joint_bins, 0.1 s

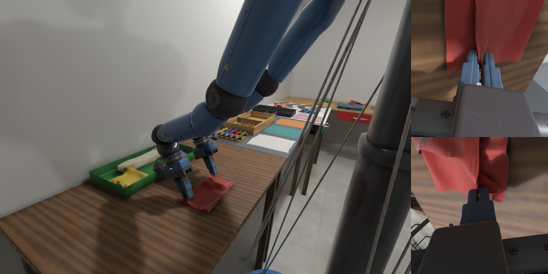R joints -17 23 40 9 -92 -75, 393 -83 31, -50 0 -87, 87 0 -50, 2. L joints -14 18 48 7 -94 -77, 380 113 28, -49 0 -87, -87 0 49, 8. Torso joints 836. Base. Camera -2 626 456, 50 -80 -32, -84 -54 4

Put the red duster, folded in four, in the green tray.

128 134 115 128 133 127 2 128 132 120 128 130 127 19 128 128 128 128
